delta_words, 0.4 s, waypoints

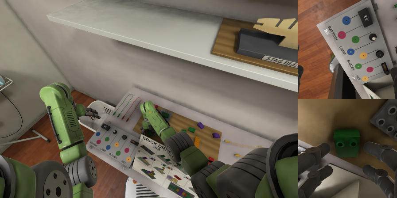R 7 866 306, 5 95 -30, 98 0 17, 44, tips 19 -30 146, 18 30 147, -18 30 147, -18 -30 146. L -356 618 286, 0 100 0, 81 0 58, 126, tips 18 74 147, 18 -74 147, -18 -74 147, -18 74 147. Base. Camera 901, 0 81 58, 100 0 0

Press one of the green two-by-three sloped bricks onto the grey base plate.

R right 0 tipaway 0 close 23t500512500i500487500m500487500r500513500 L right 0 B500499500
